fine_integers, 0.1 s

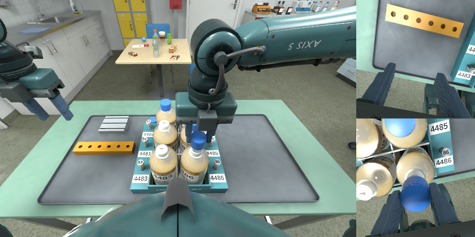R 321 -51 253, 0 0 -100, 1 -100 0, 39. L 379 327 275, 0 0 -100, 1 -100 0, 56. Base. Head 0 45. Camera 110 0 530, 71 0 -71, 0 -100 0
32112,-5150,25317,31399,190,21,3893,37925,32690,27478,31402,127,-10,5582,0,0,0,-14,7846

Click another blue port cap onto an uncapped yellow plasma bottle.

32123,-5149,23283,31409,207,43,2939,37948,32689,27496,31402,128,-15,5582,-25,-14,-1,-10,7846
